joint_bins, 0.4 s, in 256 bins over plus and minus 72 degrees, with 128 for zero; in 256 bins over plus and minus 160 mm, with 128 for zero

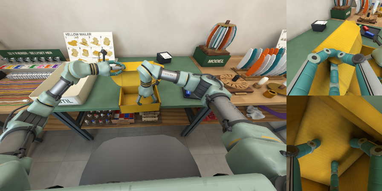R joints 77 18 -79 93 -143 120 30, 499 -42 836, 1 0 -100, -100 -6 -1, 67, tips 0 -42 146, 39 24 145, -32 19 145. L joints 57 40 -45 97 -104 50 -98, 631 93 1011, 51 -81 -29, -69 -58 43, 1, tips 0 8 146, 8 2 146, -8 -4 147. Torso joints 295. Base. Camera 100 -4 1329, 67 -4 -74, -6 -100 0

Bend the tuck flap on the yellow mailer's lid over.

128 128 128 128 128 128 128 124 128 128 128 128 128 128 128 128 128 131 127 134 121 150 144 138 57 128 128 128 129 130 127 128 127 129 128 128 128 128
